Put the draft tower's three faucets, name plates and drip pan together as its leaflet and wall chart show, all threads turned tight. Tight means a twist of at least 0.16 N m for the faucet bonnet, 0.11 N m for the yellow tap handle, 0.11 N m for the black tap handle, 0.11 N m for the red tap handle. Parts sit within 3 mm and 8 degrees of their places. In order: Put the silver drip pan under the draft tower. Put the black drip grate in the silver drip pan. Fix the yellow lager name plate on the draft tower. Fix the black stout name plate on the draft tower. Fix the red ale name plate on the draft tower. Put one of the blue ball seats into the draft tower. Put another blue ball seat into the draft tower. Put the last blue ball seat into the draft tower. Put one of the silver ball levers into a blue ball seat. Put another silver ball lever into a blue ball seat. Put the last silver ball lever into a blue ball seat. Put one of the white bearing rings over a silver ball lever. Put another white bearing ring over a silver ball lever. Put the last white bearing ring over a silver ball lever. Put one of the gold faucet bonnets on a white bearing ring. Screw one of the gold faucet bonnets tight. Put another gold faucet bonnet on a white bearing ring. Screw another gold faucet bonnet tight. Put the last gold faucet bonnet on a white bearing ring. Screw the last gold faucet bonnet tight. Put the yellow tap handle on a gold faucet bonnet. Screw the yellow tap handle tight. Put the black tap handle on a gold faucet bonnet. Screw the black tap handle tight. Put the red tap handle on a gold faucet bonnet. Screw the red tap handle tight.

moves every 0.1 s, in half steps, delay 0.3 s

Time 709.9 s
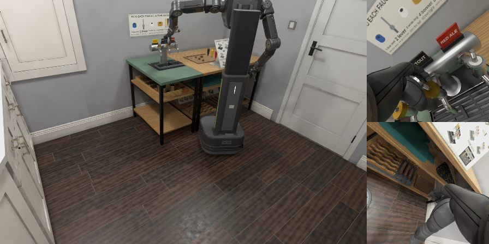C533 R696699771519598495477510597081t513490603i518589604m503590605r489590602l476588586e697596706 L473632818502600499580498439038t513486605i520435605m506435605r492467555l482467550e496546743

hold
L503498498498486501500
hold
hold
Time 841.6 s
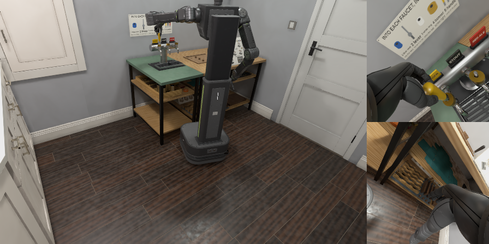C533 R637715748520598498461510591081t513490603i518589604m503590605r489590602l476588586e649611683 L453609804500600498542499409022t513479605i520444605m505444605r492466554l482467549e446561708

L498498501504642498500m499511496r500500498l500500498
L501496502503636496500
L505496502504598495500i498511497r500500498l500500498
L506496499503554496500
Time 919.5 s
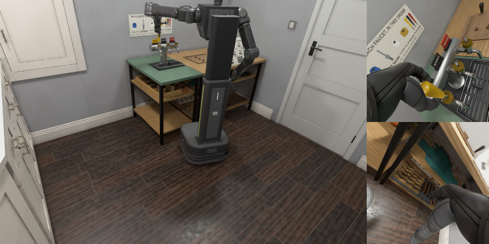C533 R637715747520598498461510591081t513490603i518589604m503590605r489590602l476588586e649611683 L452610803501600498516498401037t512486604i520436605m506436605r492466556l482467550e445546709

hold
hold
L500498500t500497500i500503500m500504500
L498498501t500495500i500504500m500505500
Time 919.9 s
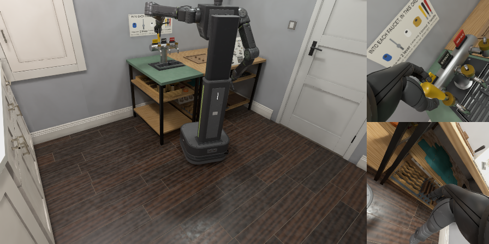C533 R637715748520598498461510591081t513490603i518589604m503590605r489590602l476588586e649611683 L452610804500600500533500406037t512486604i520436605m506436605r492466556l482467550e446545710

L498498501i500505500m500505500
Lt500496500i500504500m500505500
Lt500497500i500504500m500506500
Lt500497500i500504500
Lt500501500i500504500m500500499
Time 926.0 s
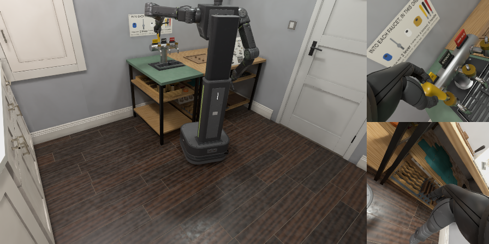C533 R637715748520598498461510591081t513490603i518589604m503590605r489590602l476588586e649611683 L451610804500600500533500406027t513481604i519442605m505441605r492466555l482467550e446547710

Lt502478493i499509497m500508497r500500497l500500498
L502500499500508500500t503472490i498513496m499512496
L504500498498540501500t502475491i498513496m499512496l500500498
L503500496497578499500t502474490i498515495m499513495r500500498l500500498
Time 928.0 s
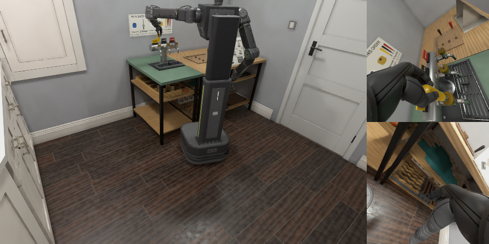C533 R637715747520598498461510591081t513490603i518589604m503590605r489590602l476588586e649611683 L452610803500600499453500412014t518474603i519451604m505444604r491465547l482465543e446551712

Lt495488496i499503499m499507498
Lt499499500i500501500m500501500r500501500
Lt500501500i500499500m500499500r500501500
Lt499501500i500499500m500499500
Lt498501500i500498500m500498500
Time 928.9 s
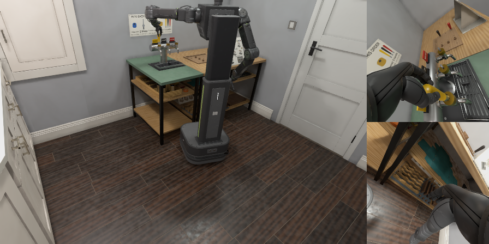C533 R637715747520598498461510591081t513490603i518589604m503590605r489590602l476588586e649611683 L452610804501600500452500412021t520478604i520447604m506441605r491465547l482465543e446551713

Lt496503501i500495501
Lt499500501i500500501r500500502l500500501
hold
L503498496501482502500
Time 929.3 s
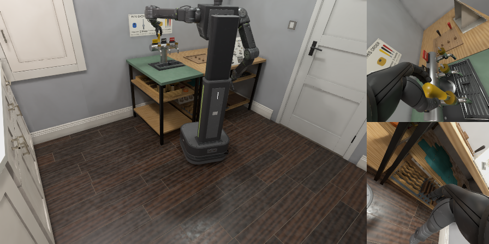C533 R637715748520598498461510591081t513490603i518589604m503590605r489590602l476588586e649611683 L451610804501600500452500412039t513487604i520435604m506436605r491466551l482467546e446551713

L503498496499446503500r500500502l501500501
L504498495498412501500l501500501
L509496495500392500500r500500502l500500501
L510496497502386499500l500500501
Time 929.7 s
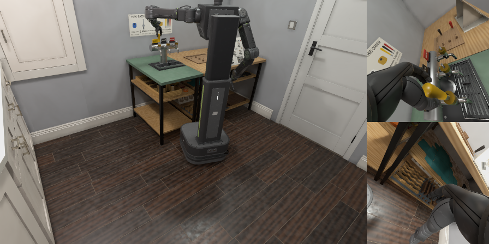C533 R637715748520598498461510591081t513490603i518589604m503590605r489590602l476588586e649611683 L451610804500600499462499408037t513486605i520436605m505436605r492466553l482467548e446551711

L507494501504406500500l500500501
L504494503505442502500
Ll500500501
L502498499
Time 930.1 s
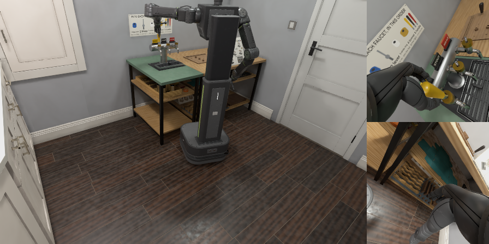C533 R637715747520598498461510591081t513490603i518589604m503590605r489590602l476588586e649611683 L452610803501600498522498402037t513486605i520436605m505436605r492466555l482467549e445547709

hold
hold
L499498498t500495500i500504500m500503501
L496498500t500494500i500505500m500504501
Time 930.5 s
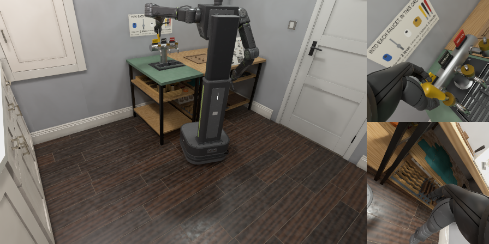C533 R637715748520598498461510591081t513490603i518589604m503590605r489590602l476588586e649611683 L452610804500600500533500406037t513486605i520436605m505436605r492466555l482467550e445547710

Lt500494500i500505500m500505500
Lt500494500i500505500m500506500
Lt500494500i500505500m500506500
Lt500499500i500506500m500501500
Lt500497499i500501500m500502499
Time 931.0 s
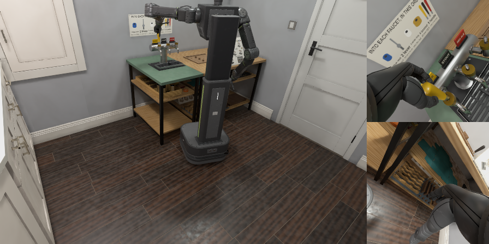C533 R637715748520598498461510591081t513490603i518589604m503590605r489590602l476588586e649611683 L451610804500600500533500406028t513481605i520441605m505440606r492466555l482467550e445547710

Lt501486496i499505498m500507497r500500499l501500499
Lt502475492i499509497m500512496r500500497l501500498
L502498499500506500500t503470488i498514495m499515494
L504498498498540501500l500500498
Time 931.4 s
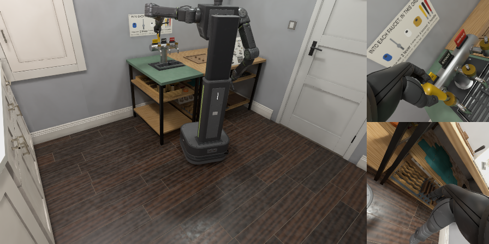C533 R637715747520598498461510591081t513490603i518589604m503590605r489590602l476588586e649611683 L451610804500600500533500406024t513480605i520445606m505442606r492466555l482467550e445547710

L503500496498578501500m499516493r500500498l500500498
L501498497502578499500r500500498
L500498500504550498500t501472489m500515494r500500498l501499498
hold
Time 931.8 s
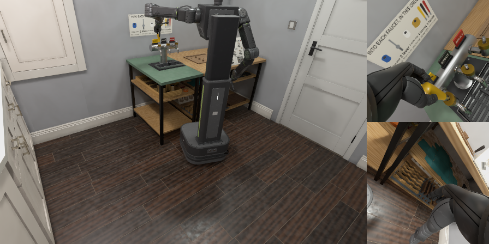C533 R637715748520598498461510591081t513490603i518589604m503590605r489590602l476588586e649611683 L451610804500600499527499404020t513477604i520445605m505443606r492466553l482467548e445548709

Lt496472488m501512495r500500498l500500498
L502498499500502500500
Lt494472488r500499498l500500498
hold
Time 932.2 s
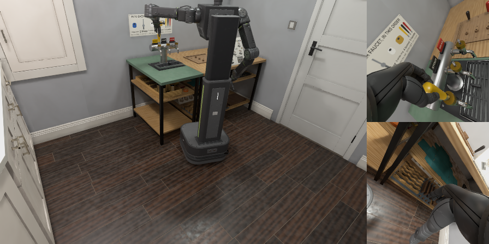C533 R637715747520598498461510591081t513490603i518589604m503590605r489590602l476588586e649611683 L451610804500600500493500400019t518477605i520445605m504445605r492466551l483466545e445549709

hold
L503498496498542501500t492472488r500499499l500499499
L503498496498580501500
L504498498502584499500
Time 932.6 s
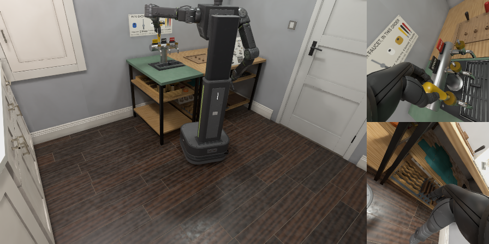C533 R637715747520598498461510591081t513490603i518589604m503590605r489590602l476588586e649611683 L451610804500600500493500400020t518477604i520445605m505445605r492466548l482466543e445549709

L503498501504554498500t490473489m500513495r500499499
L498498501504524498500t490474489i499509497m499514494
hold
L495498503t490476490i499504499m499515494
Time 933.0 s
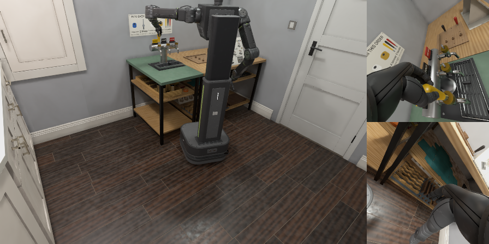C533 R637715747520598498461510591081t513490603i518589604m503590605r489590602l476588586e649611683 L452610803500600499455499411014t518474604i519451604m506444605r492465547l482465543e446552712

hold
Lt495485494i500503499m500510496
L499498503t498496499i500501499m500503499
L501498502t500501500i500500499m500499500
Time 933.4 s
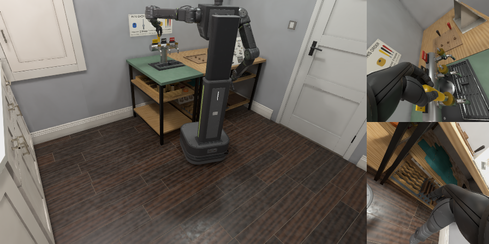C533 R637715747520598498461510591081t513490603i518589604m503590605r489590602l476588586e649611683 L453610803500600500452500412013t517473604i519451604m505444605r492464547l482465542e446552712

Lt499501500i500499500
Lt499501499i500498500m500498499
Lt498501500i500497501m500497500
Lt497507500i500491501m500493500r500500501l500500501
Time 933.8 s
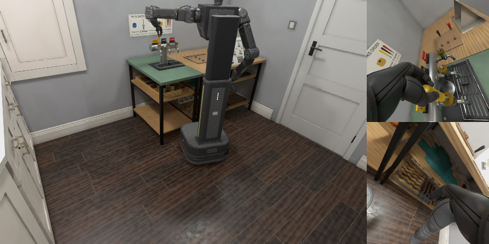C533 R637715747520598498461510591081t513490603i518589604m503590605r489590602l476588586e649611683 L453610803500600500452500412016t519476604i520451603m505443605r492464547l482465542e446552712

Lt494511500i500486501m500492500r500503503l500501502
Lt493512500i500489501m500496500r500502505l500502505
Lt496506500r500501503l500501503
Lt499497500i500500501r500500506l501501505
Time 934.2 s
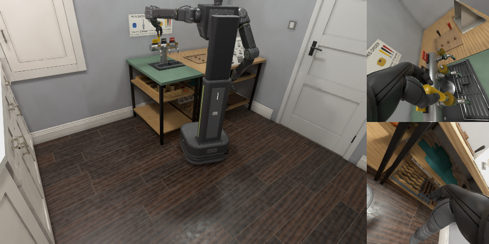C533 R637715748520598498461510591081t513490603i518589604m503590605r489590602l476588586e649611683 L452610804500600500452500412031t516482604i520441605m505436605r492465548l482465543e446552712

L499498498t500492500i500504500m501505500
L496498500t500494500i500505500
L494498501t500495500i500506500m500505500l500500501
L498498501t500496500i500505500m500505500
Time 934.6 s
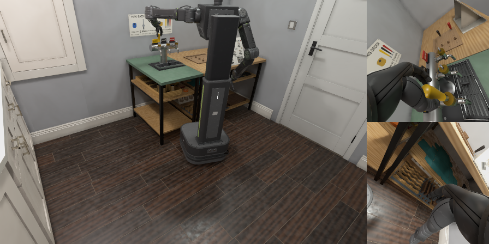C533 R637715748520598498461510591081t513490603i518589604m503590605r489590602l476588586e649611683 L452610804500600500452500412038t513486604i520436606m505435605r492466554l482467548e446552712

Li500505500m500505500
Lt500501500i500506500m500505500
Lt500498500i500502500m500501500
Lt501489498i499503499m500503499r500500498l500500499
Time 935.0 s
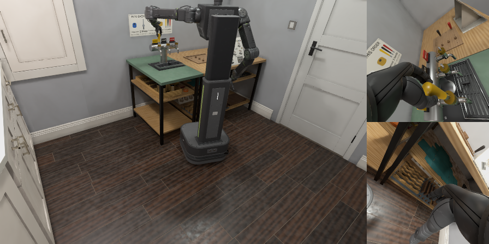C533 R637715748520598498461510591081t513490603i518589604m503590605r489590602l476588586e649611683 L451610804500600500452500412025t513480604i520443606m505442605r492466556l482467550e446552713

L504498498t502481495i499505498m500505497l500500498
L507498496t502481494i499508497m499507496r500500497l501500498
L509498495t501481495i499510497m499510497l501500498
L511498494t501483495i499511497r500500498l501500498
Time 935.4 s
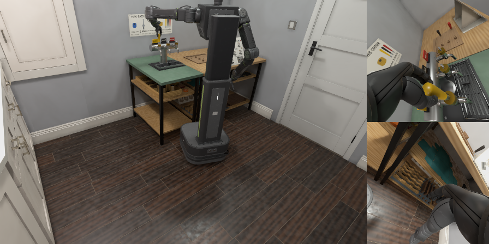C533 R637715748520598498461510591081t513490603i518589604m503590605r489590602l476588586e649611683 L451610804500600500452500412023t513479604i520444606m506443605r492466554l482467549e446552713

Lm500510497r500500498l500500498
Lt501482495r500500498l500500498
hold
Lr500500498l500500498
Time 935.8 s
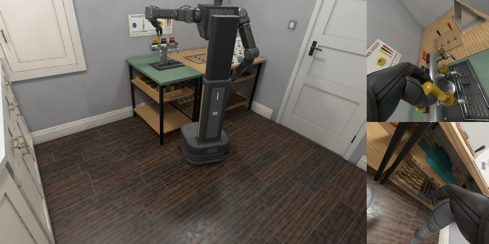C533 R637715748520598498461510591081t513490603i518589604m503590605r489590602l476588586e649611683 L452610804500600500452500412021t513478604i520445605m505444605r492466552l483467547e446552712

hold
hold
L503498496i498509498r499499498l500499499
L502498495
hold
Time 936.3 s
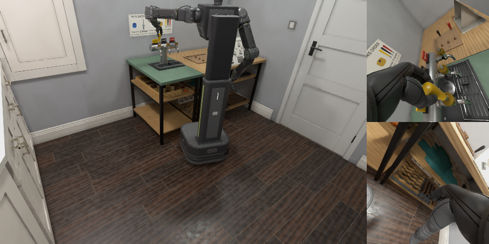C533 R637715748520598498461510591081t513490603i518589604m503590605r489590602l476588586e649611683 L453610803500600500452500412021t513479604i521445605m505444605r492467549l482467544e446552712

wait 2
Lt501486497i499507498m500507498r500499500l500499500
Lt500495499i500502499m500502499
Lt500501500i500499500m500499500r500501500l500501500
Lt500501500i500498500m500499500r500501500l500501500
Lt500502500i500498500m500498500
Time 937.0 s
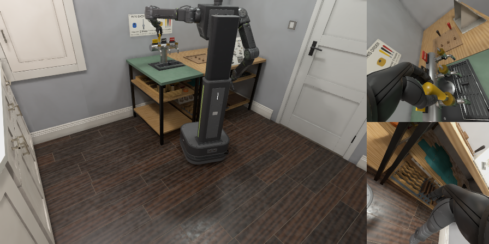C533 R637715748520598498461510591081t513490603i518589604m503590605r489590602l476588586e649611683 L452610803500600500452500412022t513479605i520445606m505444605r491465548l482466543e446552712

Lt500502500i500498500m500498500
Lt500505500i500493500m500494500r500500501l501500501
Lt500506500i500492500m500493500r500501502l501501502
Lt500504500m500495500r500499504l501501504
Lr500500504
Lr500501503
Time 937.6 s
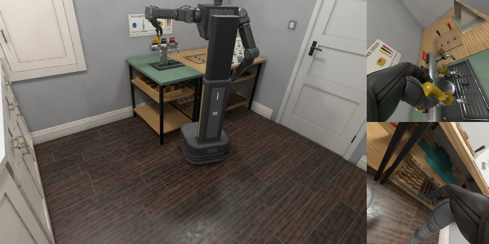C533 R637715748520598498461510591081t513490603i518589604m503590605r489590602l476588586e649611683 L452610803500600500452500412033t512484605i520439606m505438606r492466548l482467544e446552712

Lr500501502l500500501
Lr500500502l500500502
Lr500499502
hold
Ll500500501
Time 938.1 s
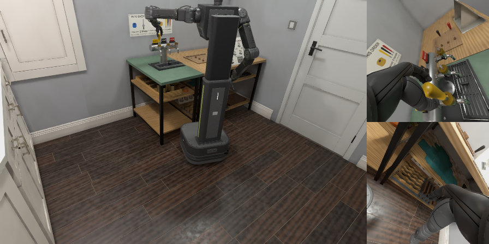C533 R637715748520598498461510591081t513490603i518589604m503590605r490590602l476588586e649611683 L452610803500600500452500412040t512487605i520434606m505435606r492466555l482468549e446552712

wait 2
L501480497t500502500i499498500m500498500
L501462497
L502448499
L504448498
L504462498m500499500
hold
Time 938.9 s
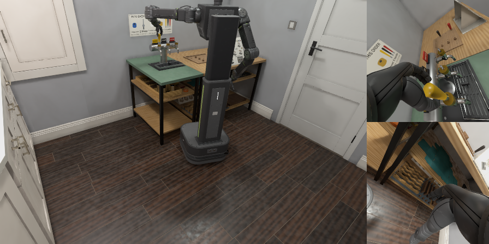C533 R637715748520598498461510591081t513490603i518589604m503590605r489590602l476588586e649611683 L452608803500600500452500412042t512488605i520433606m505433606r492466555l482468550e446551711

hold
hold
hold
L502490499500494500500t500497500i500502500m500502500
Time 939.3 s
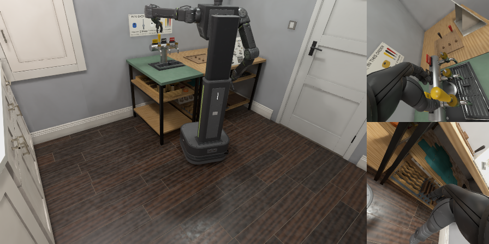C533 R637715747520598498461510591081t513490603i518589604m503590605r489590602l476588586e649611683 L452601803500600500452500412044t512489605i519433606m505432606r492466555l482468550e446549711

L504482498500486500500t501491499i500505499m500505499r500500499l500499499
L504480498500476500500t500496499i500502499m500502499r500500501l500499500
L504484498500466500500t500501500r500500501e497484486
L502486499501460502500m500499500e497480481
L501488497501458502500
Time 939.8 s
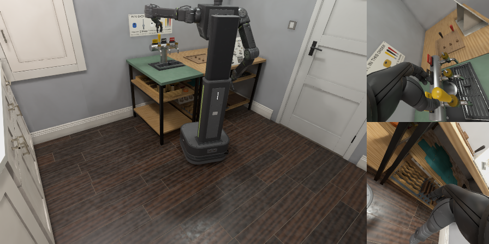C533 R637715748520598498461510591081t513490603i518589604m503590605r489590602l476588586e649611683 L452600803500600500455500411039t513486605i519435605m505434605r492466555l482467550e446549710

L504488498500458500500
L504488498500458500500t500501500i500499501
L504490498500462500500
L502490499503466501500
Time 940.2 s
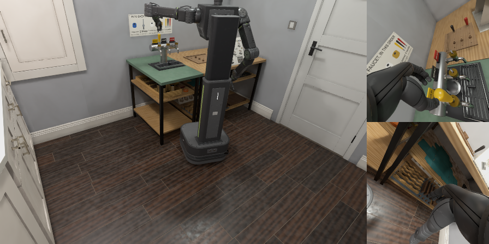C533 R637715748520598498461510591081t513490603i518589604m503590605r489590602l476588586e649611683 L452598803500600500475500403039t513486604i519435605m505435605r492466556l482467550e445546708

L502492499500470500500
L501492497500476500500
L504494498500484500500
hold
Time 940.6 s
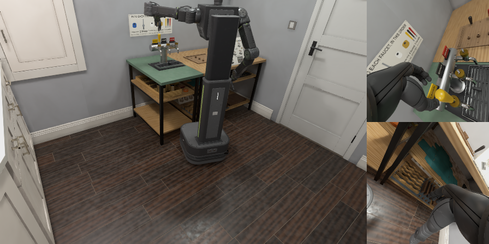C533 R637715747520598498461510591081t513490603i518589604m503590605r489590602l476588586e649611683 L452596803500600500498500400040t512487604i520434606m505435605r492466556l482467550e445545706

hold
hold
hold
B501497497
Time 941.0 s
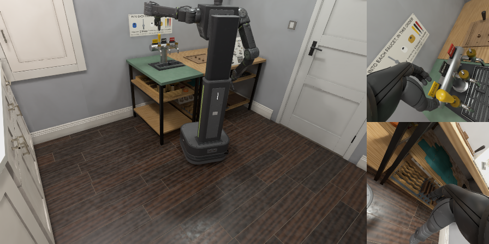C533 R637715748520598498461510591081t513490603i518589604m503590605r489590602l476588586e649611683 L452595803500600500509500400040t512487604i519434606m505435605r492466556l482467550e445544706

B505487486
L504498500 B509474472
B513462459
B516452449
